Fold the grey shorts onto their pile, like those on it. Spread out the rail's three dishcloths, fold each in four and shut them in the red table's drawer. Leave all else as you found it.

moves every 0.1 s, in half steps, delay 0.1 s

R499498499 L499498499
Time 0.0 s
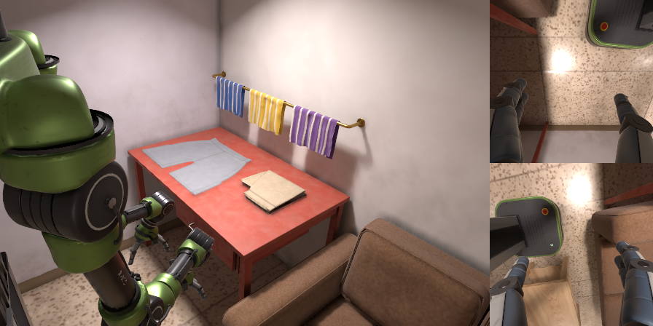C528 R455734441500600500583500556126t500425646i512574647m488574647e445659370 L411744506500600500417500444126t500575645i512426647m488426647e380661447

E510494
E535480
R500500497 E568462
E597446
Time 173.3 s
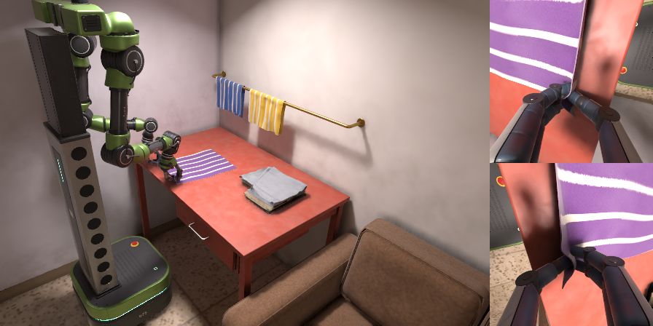C528 R416734637527594522573465559000t500495641i512507645m488507644e373660561 L379734682526594522428534440000t500502645i512495647m488495647e295661660

R489498491498500503500t500489502i500509500m500509501 L489498491t500511499i500491499m500491499
R489498488t500479504i500518501m500518502 L489498491499500502500t500520500i500486499m500484499
R487498490t500477504i500519502m500519502 L487498490499500502500t500520501i500478500m500484500
R489498491499500502500t500485503i500513502m500513502 L489496491t500519501m500484500
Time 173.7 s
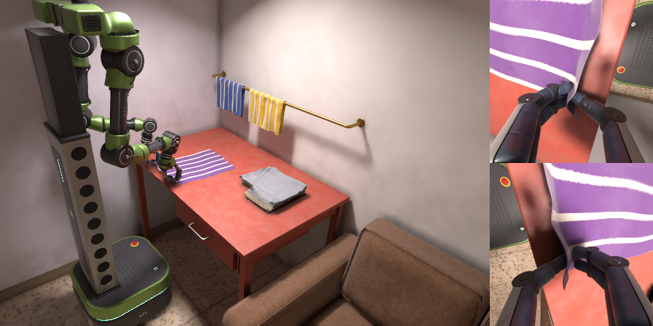C528 R414734636526594521573467560010t500487643i512514645m488514645e373660560 L378734681525594521427533440004t500510644i512489646m488489646e294661660

R489496491t500494501i500505501m500505501 L490496490498500503500t500510501i500491501m500491501
R489498491498500503500t500499500m500501500 L490498490t500504501
R489498491 L487498490
R489498491 L487498490499502502500
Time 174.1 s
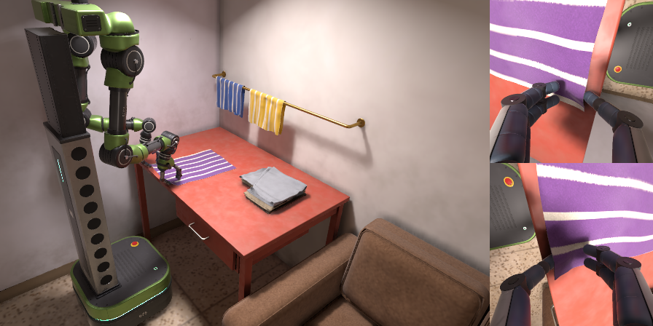C528 R412734634525595520573468560036t500473646i512526647m488526647e373659559 L376734679524595520427531440036t500527645i512474647m488475647e293661660

R487498490499500502500 L487498490
R487496490 L489498491499500502500
R491492493 L492492494
R495484496502500497500 L497484498501500498500
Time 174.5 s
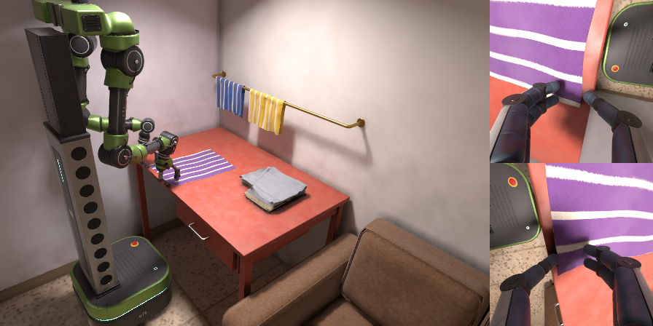C528 R410734633524595519574470560036t500473645i512526647m488526646e372659557 L374734677523595519426530440036t500527646i512474647m488474647e291660659

R498474499505500494500 L498474499505500494500
R498466499507500491500 L498466499509500489500
R497456498511500486500 L497456498511500486500
R498452499514500483500 L497452498514500483500
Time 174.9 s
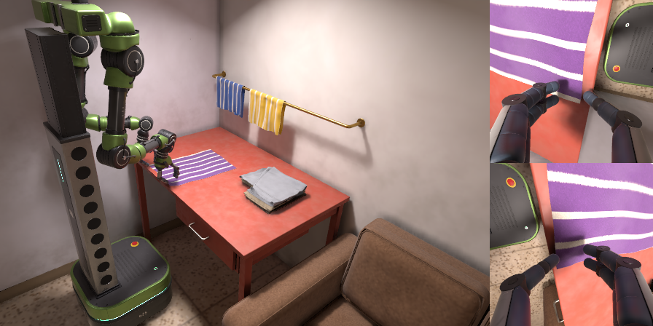C528 R410730633526594521573466559036t500473645i512526647m488526646e371658554 L373730677526594522427534440036t500527646i512474647m488474647e288660659

R503452502512498484500 L502452501512500484500
R509456507511500486500 L509458507511500486500
R522462517509500489500 L523462519509500489500
R533466529509500489500 L536466529509500489500
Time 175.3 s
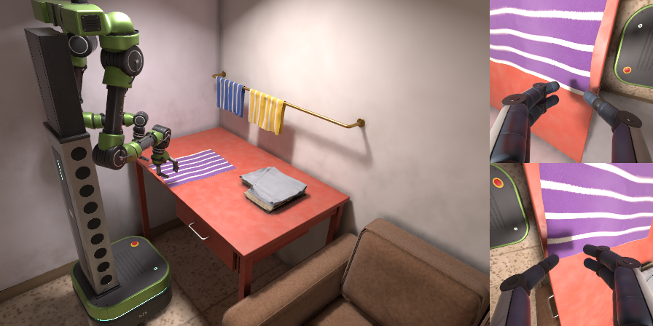C528 R410721633535589528569455557036t500473645i512526647m488526646e371656548 L374721678535589529431545443036t500527646i512474647m488474647e282658660

R547470540507500491500 L547468540509500489500
R555474546507500491500 L553474545507500491500
R556480545507500491500 L553480545506500492500
R552486541506500492500 L550486543506500492500
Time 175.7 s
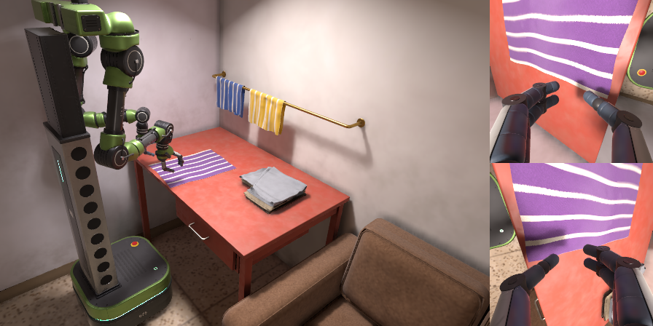C528 R418716639540586533566448554036t500473645i512526647m488526646e371657553 L382716684540585533434552446036t500527646i512474647m488474647e286659659

R539490531505500494500 L541490532505500494500
R528494522504500495500 L528494522
R514496511 L514496511
R506498505 L505498504501500498500
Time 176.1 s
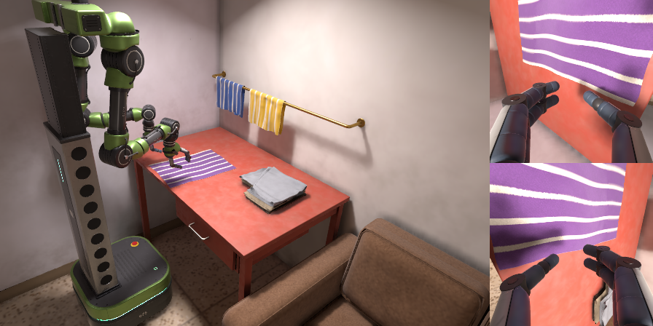C528 R426714646543583535564444553036t500473645i512526647m488526646e372659559 L389714690543583535436556447036t500527646i512474647m488474647e293661659

hold
hold
hold
hold
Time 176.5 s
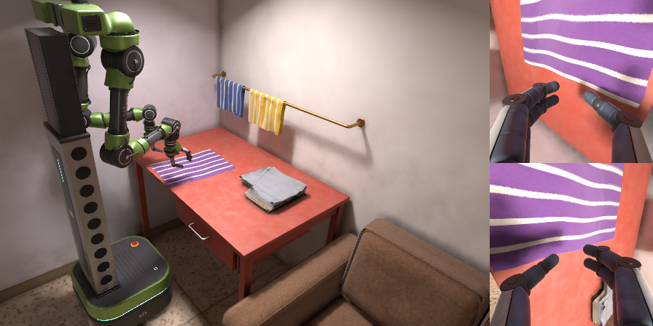C528 R427714647544582536564443552036t500473645i512526647m488526646e373659560 L390714691544583535436556448036t500527646i512474647m488474647e294661659

hold
R498500499 L500500500
R500502497 L501500498
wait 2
L498500499
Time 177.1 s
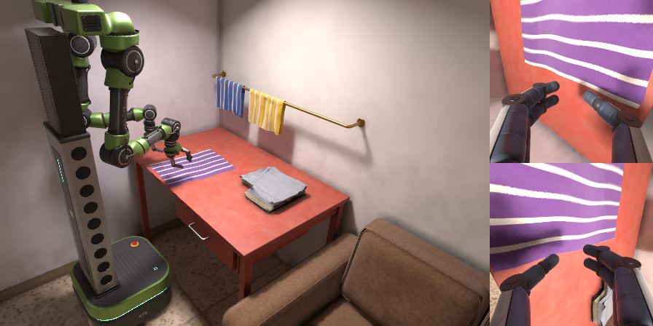C528 R427714646544582536564443552036t500473645i512526647m488526646e373659560 L391714691544583535436556448036t500527646i512474647m488474647e294661660

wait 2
R497494500 L498494499
R498480499e500482500 L498482499e500482500
R498466499e500466500 L498466499e500466500
R500456500e500454500 L500456500e500454500
R498462499e500460500 L498462499e500460500
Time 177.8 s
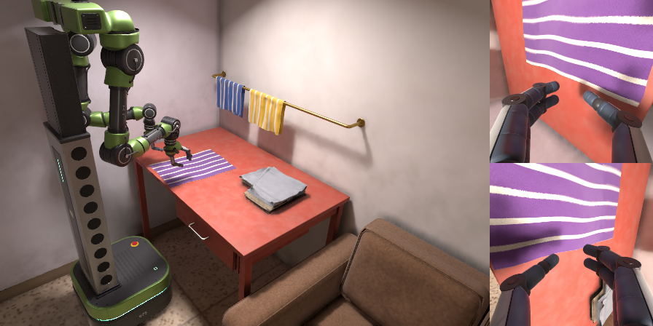C528 R427710646544582536564443552036t500473645i512526647m488526646e373655560 L390710691544583535436556448036t500527646i512474647m488474647e294656660

R498476499e500474500 L498476499e500474500
R498490499
hold
hold
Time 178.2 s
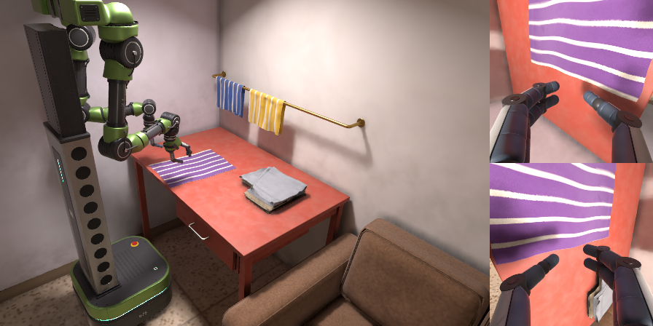C528 R427706646544583536564443552036t500473645i512526647m488526646e373651560 L390706691544583535436556448036t500527646i512474647m488474647e294653660

hold
B506499498
B518498494
B532496490
B543494487
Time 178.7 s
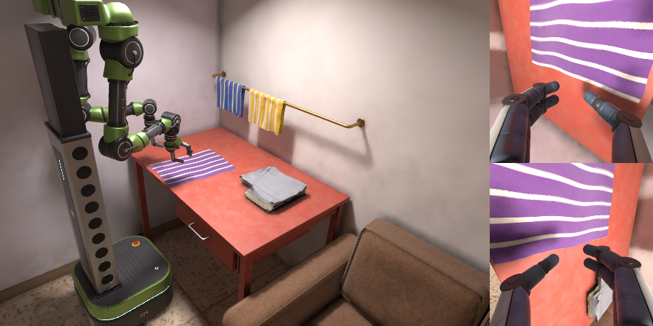C528 R429706647544582536564443552036t500473645i512526647m488526646e375652561 L392706691544582535436557448036t500527646i512474647m488474647e297653662

B551492485
B554492483
B553492483
B548493485
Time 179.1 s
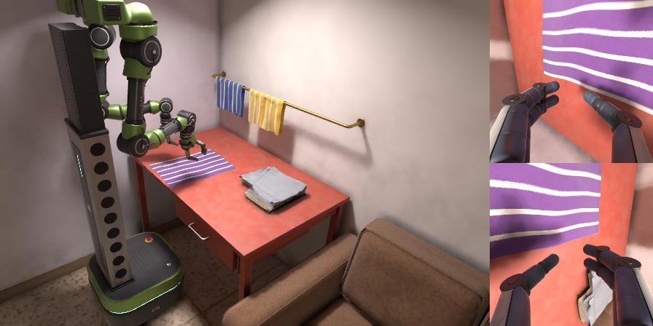C528 R449706655545583533566444549036t500473645i512526647m488526646e390652571 L415706701546583533434556451036t500527646i512474647m488474647e316653674

B540494487
B529496491
B515498495
hold
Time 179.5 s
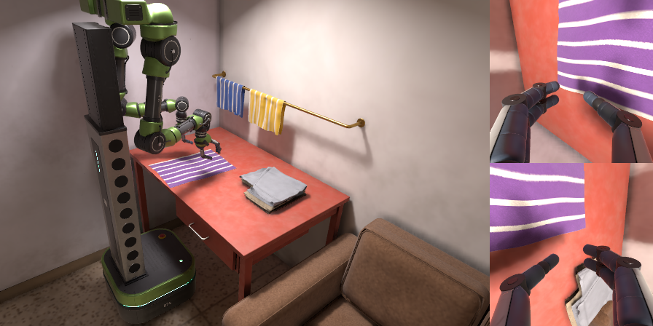C528 R466706660547583532568444546036t500473645i512526647m488526646e404651578 L434706708547583531431556453036t500527646i512474647m488474647e334653685

hold
hold
hold
hold
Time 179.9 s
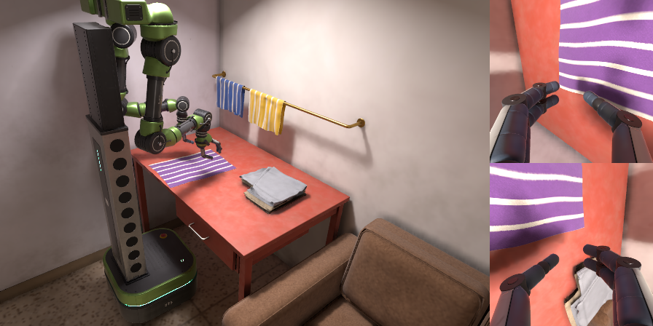C528 R465706659547582532568443546036t500473645i512526647m488526646e404651578 L433706707547582531432557454036t500527646i512474647m488474647e334653685

hold
hold
hold
hold
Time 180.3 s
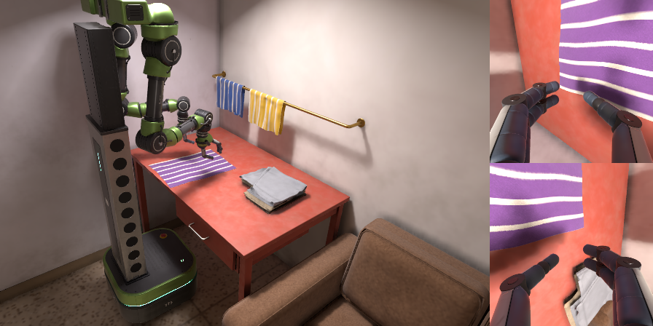C528 R466706660547583532568444546036t500473645i512526647m488526646e404652578 L434706707547583531432556454036t500527646i512474647m488474647e335653685

R499502502499502502500 L499502502499498502500
R504506508498502503500 L504506508498498503500
R513512516497504508500 L511512517494496506500
R519516522496506509500 L516516523493494507500
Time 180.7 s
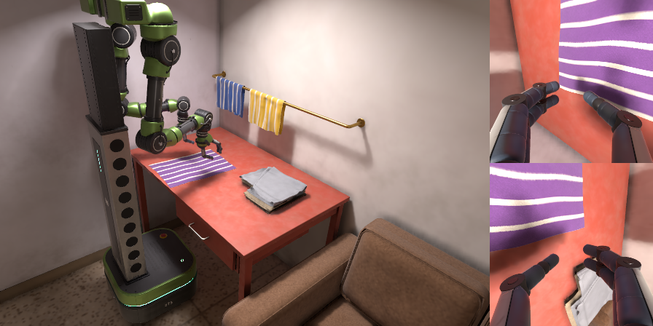C528 R466707660546583531569444546036t500473645i512526647m488526646e405652580 L434706708546583531432556453036t500527646i512474647m488474647e336653685

R525522528496508514500 L521522530489490510500
R527526532493510517500 L525526535488488511500
R527528535492510519500 L527528539487488513500
R529528536492510519500 L527530539486488515500
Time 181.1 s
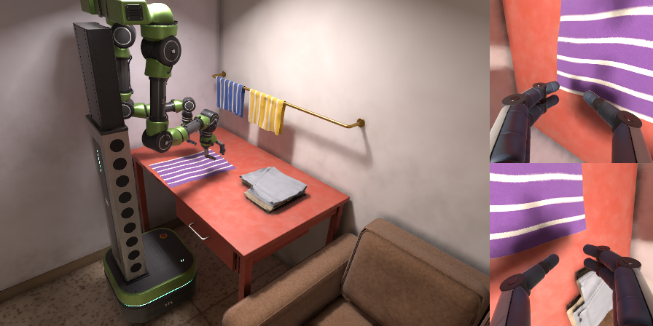C528 R470711665541587527575451544036t500473645i512526647m488526646e410654588 L437710713540587528431549446036t500527646i512474647m488474647e344654686

R529528536492510519500 L527530539486488515500
R531528537495510518500 L527530539486486515500
R529530536492510519500 L524528540487486513500
R529530536492512519500 L524528540487488513500
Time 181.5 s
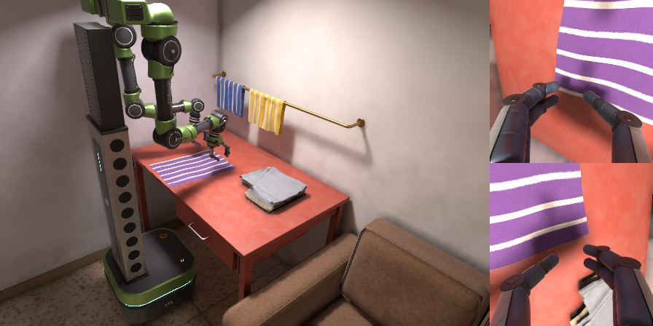C528 R476717672531593520584464541036t500473645i512526647m488526646e421655603 L443717721529593522432536436036t500527646i512474647m488474647e359654690

R529530536492512519500 L525528538487488513500
R529530536493510517500 L527530539486488515500
R529528536495510518500 L527530539486488515500
R530528534493510517500 L527528539487488513500
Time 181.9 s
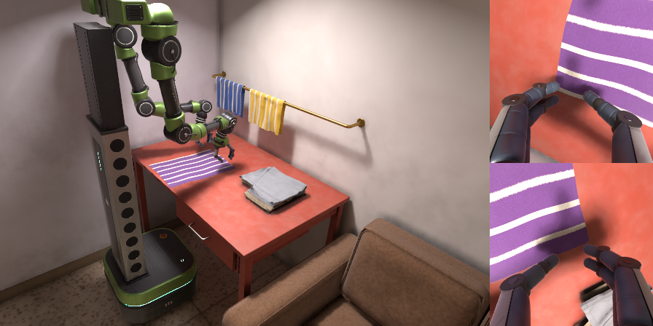C528 R481722678522597514589474537036t500473645i512526647m488526646e428653611 L447722727521596517434526429036t500527646i512474647m488474647e369653695

R525524531493510517500 L523524534488488511500
R521520526496508514500 L519520529489490510500
R516514520498506511500 L512516522493492507500
R511510512498504506500 L507510514494496506500
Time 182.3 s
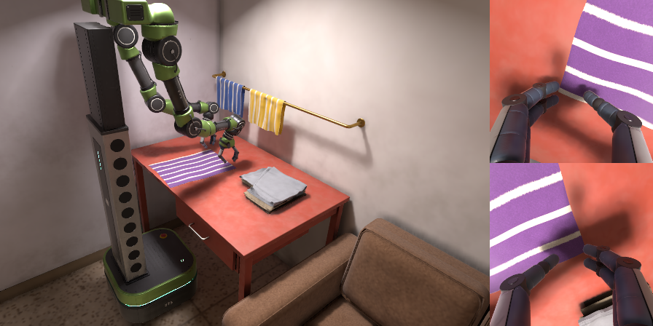C528 R485727683513599509593485532036t500473645i512526647m488526646e438650622 L451727733512599510438515423036t500527646i512474647m488474647e381649702

L503504507
R501500503499502502500
hold
hold
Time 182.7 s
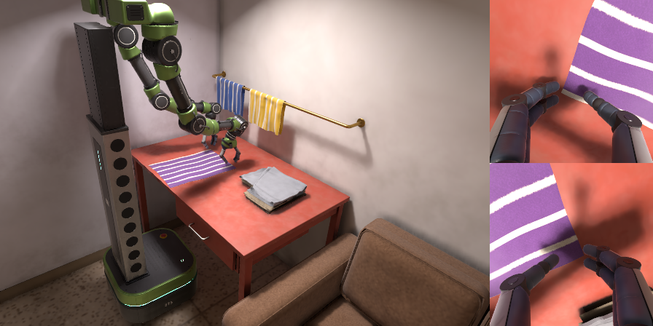C528 R487728685510599508594488531036t500473645i512526647m488526646e442648625 L452728735509599507439511422036t500527646i512474647m488474647e385647705

hold
R498502499 L500502500
R498504499499498502500 L500504500500498500500
R500506500 L500506500499498502500
R502508501498498503500 L500508500498500503500
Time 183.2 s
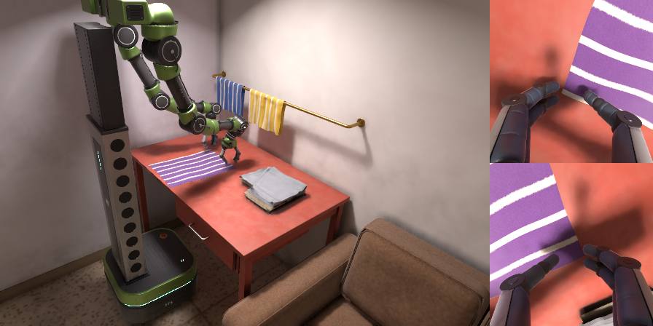C528 R487729685509599507595489531036t500473645i512526647m488526646e442647625 L453729735509599507439511421036t500527646i512474647m488474647e385647705

R503512502497498505500 L502512501497500505500
R502516504496496507500 L502516501496500507500
R502518504494496506500 L502518501494500506500
R502518504494496506500 L502518501494500506500
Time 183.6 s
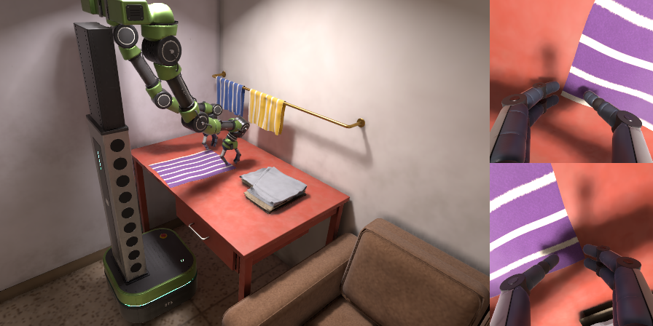C528 R488732686506600505594493533036t500473645i512526647m488526646e446645630 L453731736506600505439508421036t500527646i512474647m488474647e390645708

R502518504 L502518501494500506500
R502518504497498505500 L502518501496500507500
R502514504497498505500 L502514501497500505500
R502512501497498505500 L500512500498500503500
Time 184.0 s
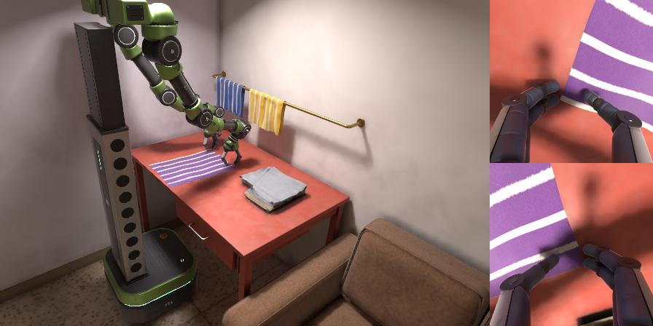C528 R488735687503600503594496534036t500473645i512526647m488526646e449642633 L454735736503600502439503421036t500527646i512474647m488474647e394642711

R500508500498498503500 L500508500498500503500
R498504499498498503500 L498504499
R498504499 L498504499
hold
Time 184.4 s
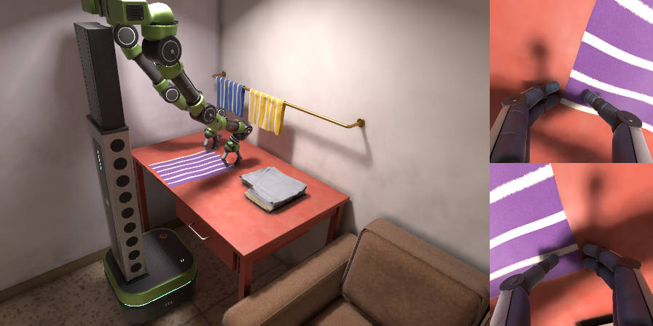C528 R488736687500600501594500535036t500473645i512526647m488526646e453639637 L454736736500600500439500421036t500527645i512474647m488474647e398639713

Rt500500501 Lt500501500i500500499
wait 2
Lm500501500
Rt500504499i500497499m500497499 Lt500496499i500503499m500504499
Rt500508498i500493499m500494499 Lt500491498i500507499m500508498
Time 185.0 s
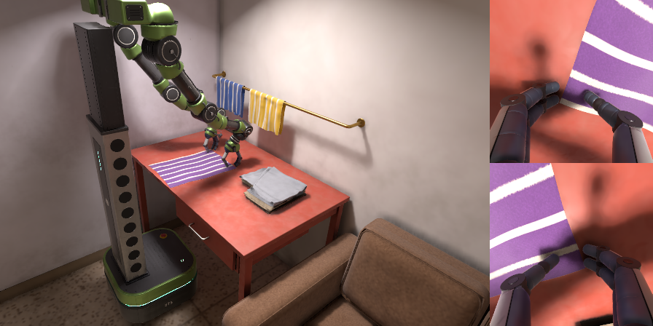C528 R488736687499600500593501536036t500473645i512526647m488526646e454638638 L454736736500600500439500421036t500527645i512474646m488474647e399638713

Rt500513496i500490497m500491498 Lt500485496i500511498m500512497
Rm500492498 Lt500487496i500510498m500510497
Rt500495502i500504501m500503501 Lt500506502i500496501m500495501
Rm500507502 Lt500511504i500492502
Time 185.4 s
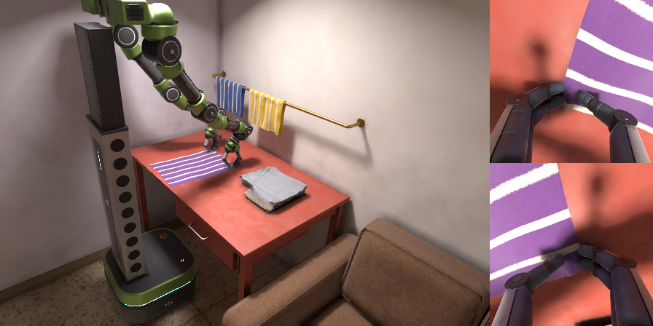C528 R489737687500600500593500536017t500484642i512517644m488518645e454638638 L454737736500600500439500421014t500515642i512483644m488485644e398639713

Rt500490503m500509503
Rt500494502i500501501m500504502 Lt500505502i500498501m500498501
Rt500496502 Lt500504502
Rt500500501i500497500m500498501 Lt500500501i500504500m500503500
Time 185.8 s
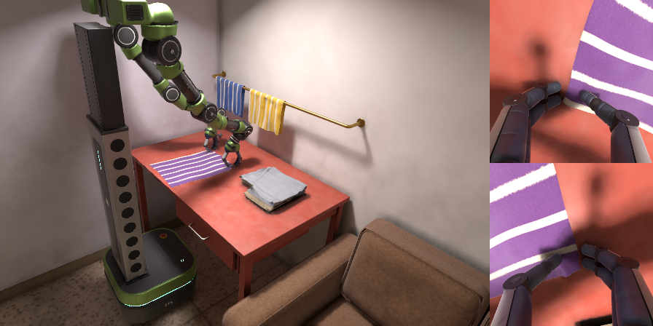C528 R488737687500600500593500536029t500477645i512523646m488523646e454638638 L454736736500600500439500421028t500522645i512476646m488477646e398639713

Rt500504499i500496499m500496499 Lt500498500i500502500m500502500
Rt500512496i500491497m500490497 Lt500492497i500506498m500506498
Rt500518493i500487496m500485495 Lt500499500i500501500m500501500
Rt500513495i500490497m500489496 Lt500495499i500505499m500504499
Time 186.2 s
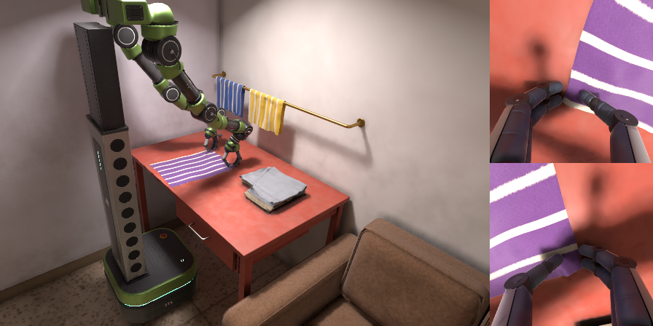C528 R488737687500600500593500536021t500481644i512519646m488520646e454638638 L454737736500600500439500421023t500520644i512480646m488480646e398639713

Rt500502500i500497500m500497500 Lt500502502i500499501m500499501
Rt500487506i500509504m500509504 Lt500504502m500499501
Rt500488506i500508504m500508504 Lt500503502i500500501m500500501
Ri500506502 Lt500498500i500503500m500503500
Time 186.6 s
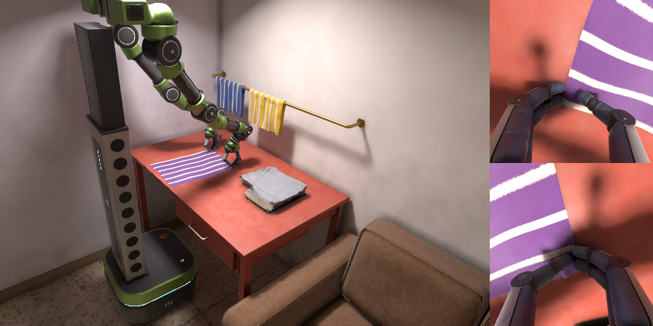C528 R488737687500600500593500536006t500489642i512512644m488512644e454638638 L454737736500600500439500421019t500517644i512481646m488481646e398639713

Rt500495502i500503501m500503501 Lt500493498i500507498m500507498
Rt500497501i500501500m500501500 Lt500500501i500502500m500502500
Rt500501500i500497499m500498499 Lt500497499i500503499m500503499
Rt500505498i500494498m500494498 Lt500493497i500506498m500506498
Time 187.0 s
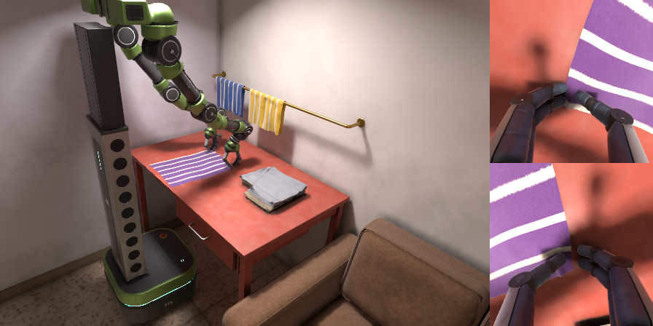C528 R489737687500600500593500536017t500484644i512518646m488517646e454638638 L454737736500600500439500421011t500514644i512485645m488485645e398639713

Rt500509496i500490497m500491497 Lt500487494i500511496m500511496
Rt500515493i500487495m500487495 L498500499t500487494i500511496m500511496
Rt500497503i500502502m500501502 Lt500491497
Rt500496503i500502502m500502502 Lt500495499i500505499m500505499
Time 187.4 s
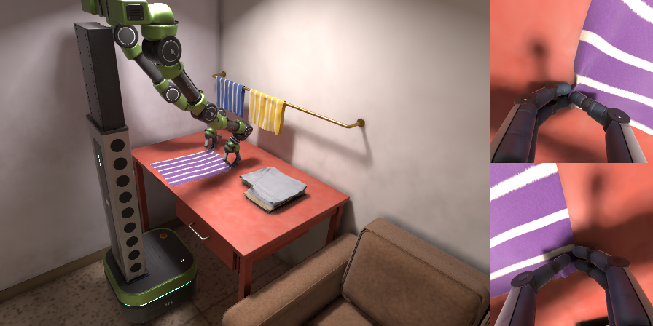C528 R488737687500600500593500536000t500493641i512508644m488509643e454638638 L454737736500600500439500421000t500507641i512491643m488491643e398639713

Rt500492506i500504504m500504504 Lt500493497i500507498m500506498
Rt500499503i500499502m500499502 Lt500487494i500512496m500512496
Ri500497501m500498501 Lt500486493i500512495m500513495
Rt500502501i500495500m500496500 Li500512495
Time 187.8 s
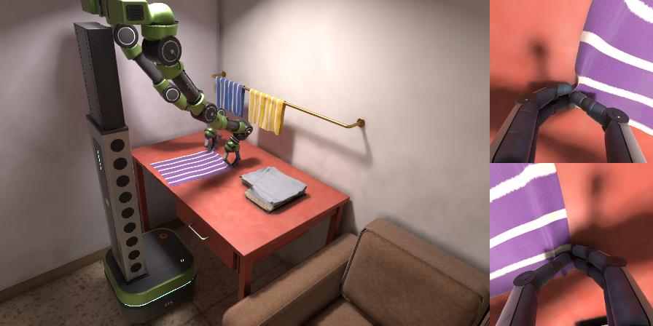C528 R489737687500600500593500536003t500490644i512510646m488510646e454638638 L454737736500600500439500421000t500506641i512492644m488492644e398639713

Rt500503501i500494500m500495500 Lt500485492i500512494
Rt500503501i500495500m500495500 Lm500513494
Rt500503501i500495500m500495500
Rt500504501i500495500m500495500
